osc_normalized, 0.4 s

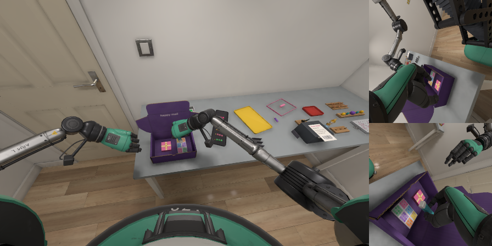R 451 30 115, 39 11 -91, -28 96 0, 5, tips 16 32 124, 16 60 125, 7 45 63, -10 43 56, -22 42 51. L 357 222 167, 40 -16 -90, 34 94 -2, 26, tips 15 -18 125, 15 -76 125, 6 -43 74, -10 -40 66, -21 -39 60. Base. Head 0 48. Camera 86 0 641, 66 0 -75, 0 -100 0

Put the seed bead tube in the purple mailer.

[-0.011, -0.079, -0.102, 0.000, 0.000, 0.000, 1.00, 0.000, 0.000, 0.000, 0.000, 0.000, 0.000, 0.000, 0.000, 0.000, 0.000, 0.000, 0.000, 0.000, 0.000, 0.000, 0.000, 0.000, 0.000, 0.000, 0.000, 0.000, 0.44, 0.000, 0.000, 0.000, 0.000, 0.000, 0.000, 0.000, 0.000, 0.000, 0.000, 0.000, 0.000, 0.000, 0.000, 0.000, 0.000, 0.000, 0.000, 0.000, 0.000]
